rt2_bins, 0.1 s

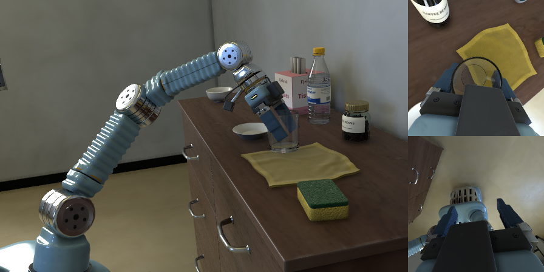R 424 -202 130, 0 0 -100, 0 -100 0, 94. L 554 511 52, 59 -2 -81, 7 -99 8, 82. Camera 926 -362 354, -55 78 -30, 83 55 -9

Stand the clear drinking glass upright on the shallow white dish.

0 128 128 128 128 128 128 0 126 129 133 130 130 126 59
